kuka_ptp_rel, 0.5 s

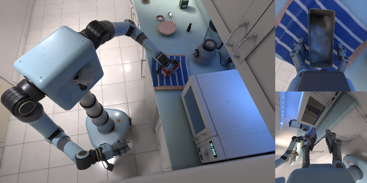R joints 2 9 121 -118 74 13, 454 -90 244, 48 80 -36, 29 -54 -79, 30. L joints -18 56 104 27 -76 91, 339 583 53, 17 41 -90, 95 -29 5, 92. Torso joints 629. Camera 592 -163 1147, -28 36 -89, 81 59 -2

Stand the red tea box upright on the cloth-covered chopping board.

R: PTP_REL {A1 -0.02, A2 0.14, A3 -0.02, A4 0.14, A5 -0.10, A6 0.01}
L: PTP_REL {A1 -1.13, A2 2.62, A3 7.59, A4 -1.04, A5 -6.51, A6 5.14}
L: GRIP(91.9)
